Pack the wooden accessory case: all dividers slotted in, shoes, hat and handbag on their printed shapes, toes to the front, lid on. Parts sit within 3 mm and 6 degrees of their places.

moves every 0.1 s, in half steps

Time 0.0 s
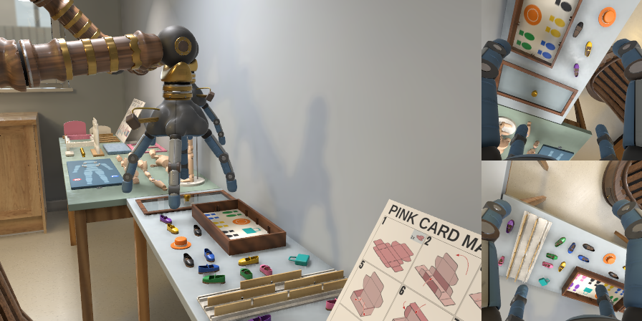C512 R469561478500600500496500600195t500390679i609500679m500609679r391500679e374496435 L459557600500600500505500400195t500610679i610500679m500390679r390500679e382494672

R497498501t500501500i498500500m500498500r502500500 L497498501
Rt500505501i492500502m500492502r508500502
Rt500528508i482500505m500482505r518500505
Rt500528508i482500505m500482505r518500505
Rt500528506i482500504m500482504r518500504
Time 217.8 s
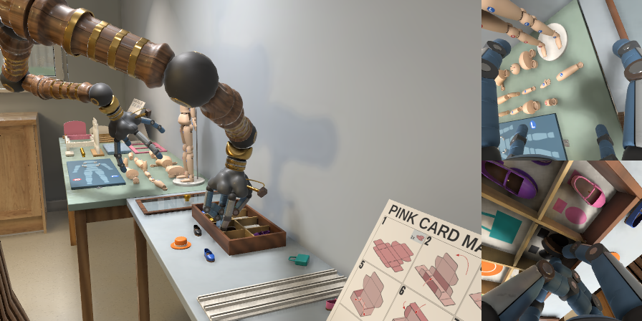C512 R487616564478597496404477483000t500535614i515500679m500492639r485501679e476506474 L404579683538578549570510430195t500610679i610500679m500390679r390500679e282511689

Ri488500494r498498500
Ri484500491r500499500
Ri484500491r516500491
Ri485499490
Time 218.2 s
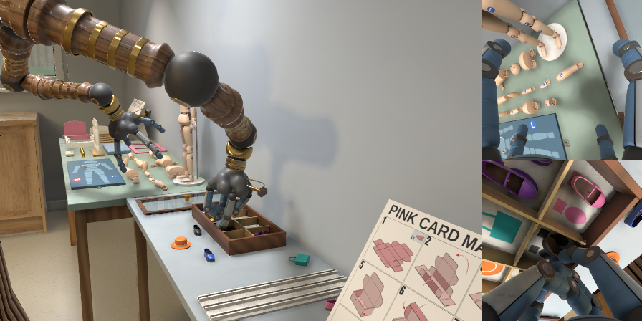C512 R487616564478597496404477483000t500535614i506500674m500492639r483500680e476506474 L404579683538578549570510430195t500610679i610500679m500390679r390500679e282511689

Rt500499506i485499489
R498502496
Ri486499490
Ri487499491
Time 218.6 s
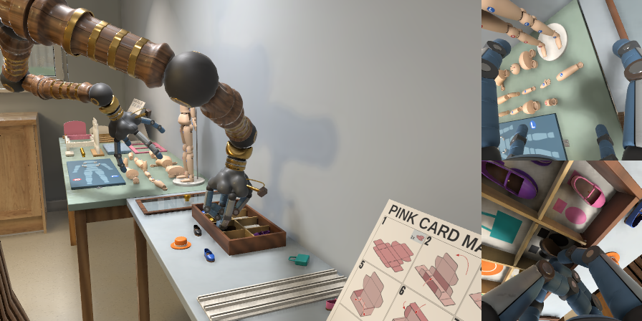C512 R487616564478597496404477483000t500534614i505499674m500492639r483501680e476506474 L404579683538578549570510430195t500610679i610500679m500390679r390500679e282511689

Rt500500507
hold
hold
hold
R499498497
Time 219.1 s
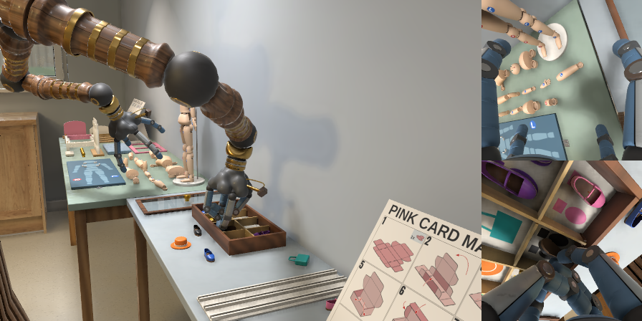C512 R487616564478597496404477483000t500535614i505499674m500492640r483501680e476506474 L404579683538578549570510430195t500610679i610500679m500390679r390500679e282511689

R499494497
R499492497
R501484498
R501476498
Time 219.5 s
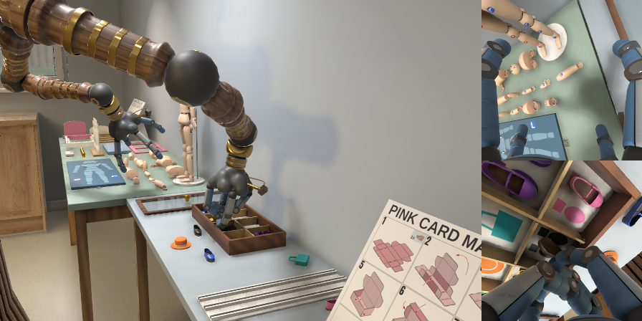C512 R487614563478597496404477483000t500535614i502498672m500492640r483501680e476505473 L404579683538578549570510430195t500610679i610500679m500390679r390500679e282511689

R501470498
R498466499
R493466500502500501500e507482497
R485470502505498503500e504486493
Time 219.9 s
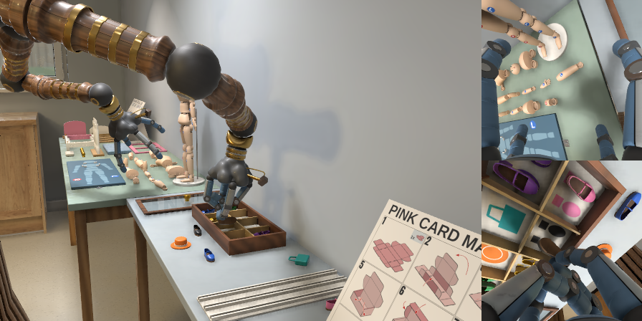C512 R487607564478597496404477483000t500535614i502498672m500492639r482501680e477502472 L404579683538578549570510430195t500610679i610500679m500390679r390500679e282511689

R471478506509494505500
R458486507512492507500
R444494511515492509500
R436498513519490511500
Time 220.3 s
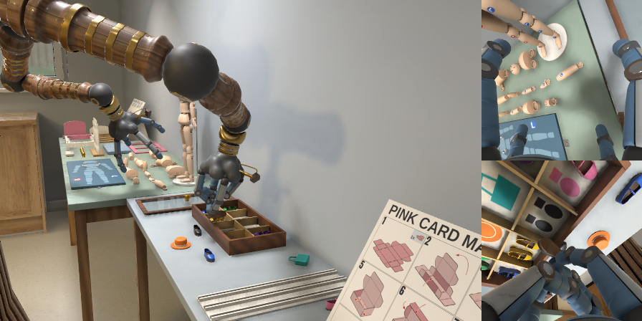C512 R478604566473596504406475476000t500535614i502498672m500492640r482501681e476503467 L404579683538578549570510430195t500610679i610500679m500390679r390500679e282511689

R433500514520490510500e485528475
R435500515520490510500e485526475
R435500515520490510500e480532474
R435500515520490510500e478534475
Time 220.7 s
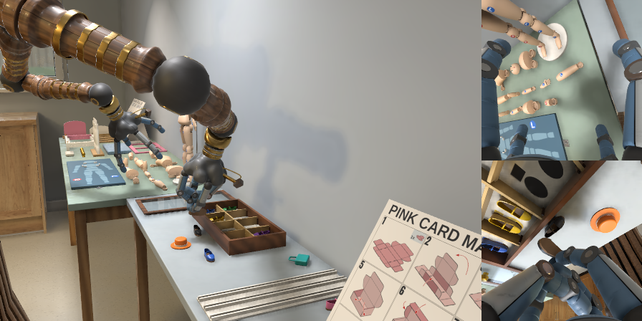C512 R463604571466593515410473465000t500535614i502498672m500492639r482501681e472509461 L404579683538578549570510430195t500610679i610500679m500390679r390500679e282511689

R435500515521490508500e477534477
R435500515521490508500e476536478
R443504513518492509500e476536481
R453512509515494507500e478534487
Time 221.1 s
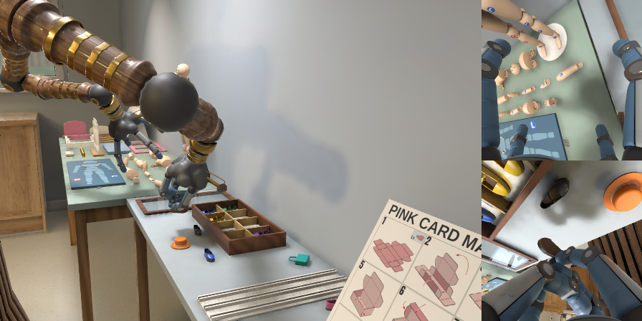C512 R449604575459588526415474454000t500535615i502498672m500492640r482501681e467517456 L404579683538578549570510430195t500610679i610500679m500390679r390500679e282511689

R466520505511496504500e481530493
R480526502508498502500e485524498
R491532499
R497534498
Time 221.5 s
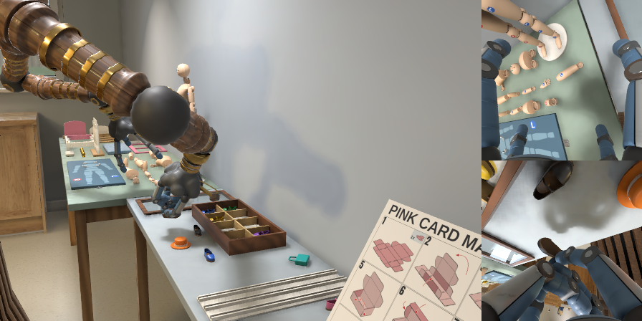C512 R444610576457585530417475451000t500535614i502498672m500492639r482501681e464522455 L404579683538578549570510430195t500610679i610500679m500390679r390500679e282511689

R499532497
R499524497
R499514497
R499508497
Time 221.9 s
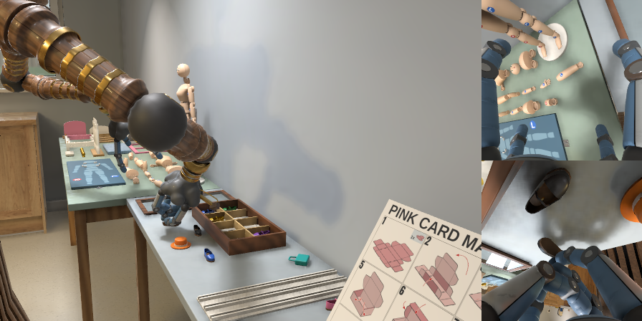C512 R444615576457585530417475451000t500535615i502498672m500492640r482501681e462525456 L404579683538578549570510430195t500610679i610500679m500390679r390500679e282511689

hold
hold
hold
R498502499
R498506499
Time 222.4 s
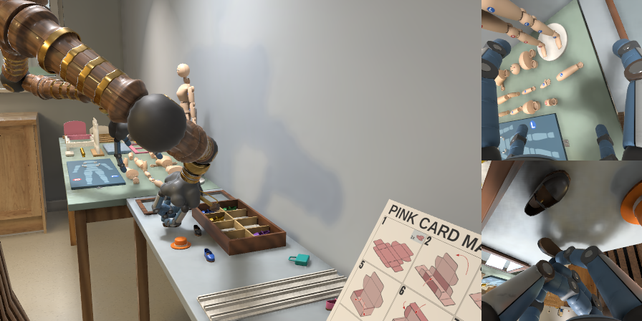C512 R444616576457585530416475451000t500535614i502498672m500492639r482501681e462526456 L404579683538578549570510430195t500610679i610500679m500390679r390500679e282511689

R499508497
R499510497
R499508497
R499506497
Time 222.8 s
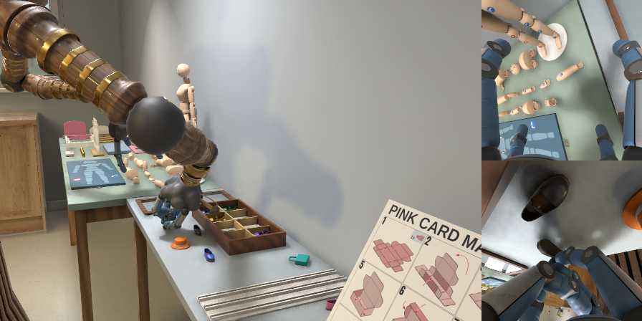C512 R444618576457585530417475451000t500535615i501498671m500492640r482501681e461527457 L404579683538578549570510430195t500610679i610500679m500390679r390500679e282511689

hold
hold
hold
Ri507500505r495500500
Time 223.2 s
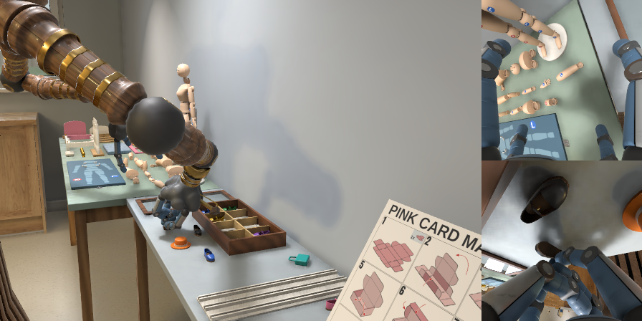C512 R444619576457585530416475451000t500535614i501498671m500492640r482502681e461527457 L404579683538578549570510430195t500610679i610500679m500390679r390500679e282511689

Rt500499507i508500506r493500500
Ri509500506r492500500
Ri504500503r495500501
Ri498501500r499499500
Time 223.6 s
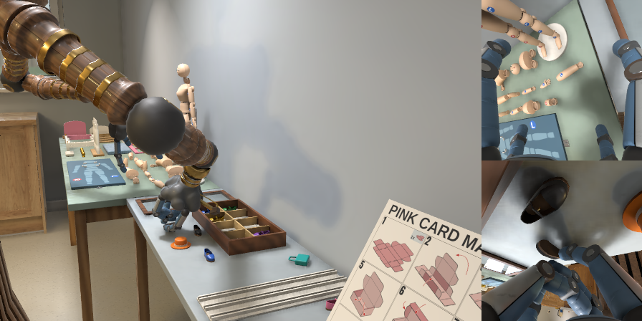C512 R445619576457585530416475451000t500535614i509498677m500492640r476502680e461527457 L404579683538578549570510430195t500610679i610500679m500390679r390500679e282511689

Rt500499506r500499499
hold
Ri498501499
hold
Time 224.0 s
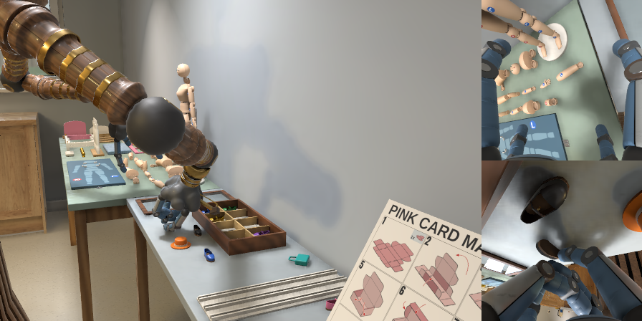C512 R445619576457585530416475451000t500535614i506499676m500492640r476501679e461527457 L404579683538578549570510430195t500610679i610500679m500390679r390500679e282511689

Rt500500507
hold
hold
R499496497
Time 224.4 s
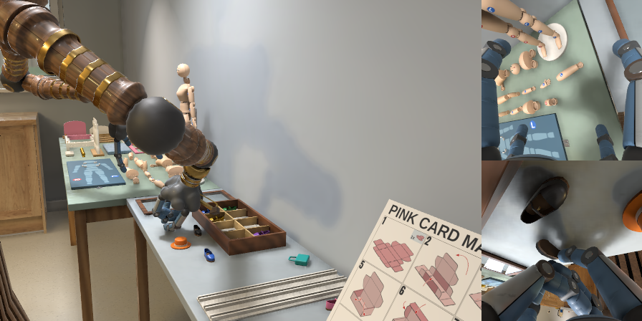C512 R445619576457585530416475451000t500535614i506500676m500492639r476501679e461527457 L404579683538578549570510430195t500610679i610500679m500390679r390500679e282511689

R499490497
R500480496t500499506
R501472494
R500470496495502497500e519476504
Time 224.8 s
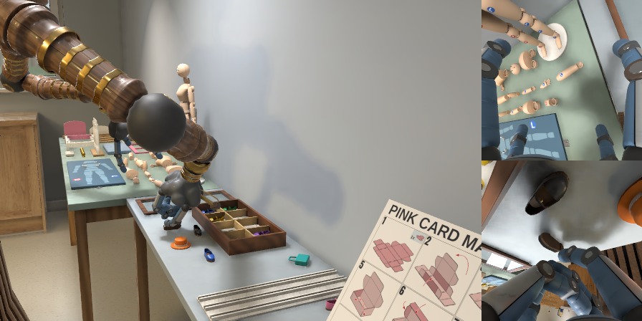C512 R445614575457585530416475452000t500535614i506500676m500492640r476501679e462525455 L404579683538578549570510430195t500610679i610500679m500390679r390500679e282511689

R502472501489504491500
R503478507480508486500t500499507
R503484511476512481500
R503488514474514477500
